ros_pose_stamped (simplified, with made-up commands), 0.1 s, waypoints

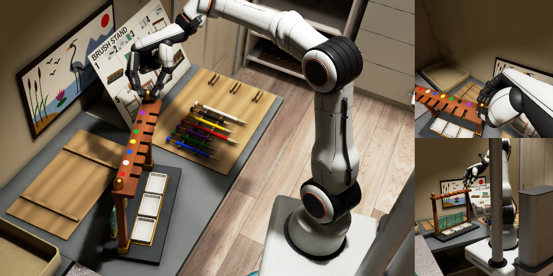R 589 -140 1234, -6 51 -86, 99 11 -1, 11, tips 21 49 176, 34 80 177, 9 82 178, -15 61 79, -31 59 72. Base. Camera 221 838 2159, 13 -67 -73, -96 -26 7
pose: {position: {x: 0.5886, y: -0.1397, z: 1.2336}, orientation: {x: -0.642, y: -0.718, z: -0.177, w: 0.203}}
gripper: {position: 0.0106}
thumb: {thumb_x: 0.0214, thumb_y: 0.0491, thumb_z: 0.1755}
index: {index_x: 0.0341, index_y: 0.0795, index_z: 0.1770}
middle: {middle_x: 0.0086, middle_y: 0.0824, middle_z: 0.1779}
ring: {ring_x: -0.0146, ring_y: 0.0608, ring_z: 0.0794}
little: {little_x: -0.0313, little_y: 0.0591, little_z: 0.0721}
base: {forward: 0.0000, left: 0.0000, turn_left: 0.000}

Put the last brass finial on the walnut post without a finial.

pose: {position: {x: 0.5872, y: -0.1345, z: 1.2339}, orientation: {x: -0.650, y: -0.734, z: -0.126, w: 0.148}}
gripper: {position: 0.0000}
thumb: {thumb_x: 0.0210, thumb_y: 0.0750, thumb_z: 0.1656}
index: {index_x: 0.0313, index_y: 0.0684, index_z: 0.1729}
middle: {middle_x: 0.0077, middle_y: 0.0675, middle_z: 0.1708}
ring: {ring_x: -0.0145, ring_y: 0.0605, ring_z: 0.0795}
little: {little_x: -0.0302, little_y: 0.0581, little_z: 0.0727}
base: {forward: 0.0004, left: 0.0005, turn_left: 0.000}
